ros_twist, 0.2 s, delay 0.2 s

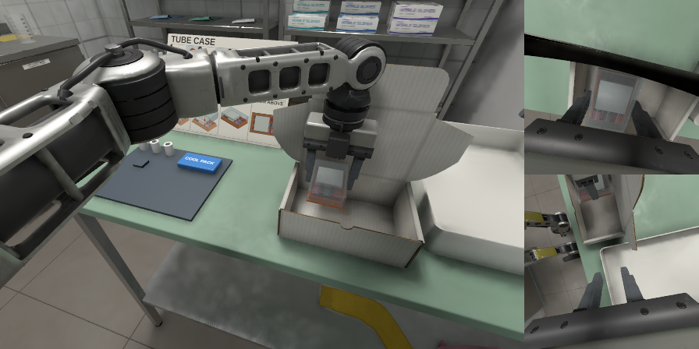R 494 -270 266, 1 21 -98, 100 -8 0, 32. L 501 -23 107, 0 0 -100, -8 -100 0, 66. Base. Head 13 39. Camera 123 20 411, 75 18 -64, 23 -97 0

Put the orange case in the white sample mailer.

right_twist: {linear: {x: 0.000, y: 0.000, z: 0.000}, angular: {x: 0.00, y: 0.00, z: 0.00}}
right_gripper: {position: 0.032}
left_twist: {linear: {x: 0.003, y: -0.001, z: -0.137}, angular: {x: 0.00, y: 0.00, z: 0.00}}
left_gripper: {position: 0.056}
cmd_vel: {linear: {x: 0.000, y: 0.000}, angular: {z: 0.00}}
head: {pan: 0.00, tilt: 0.00}
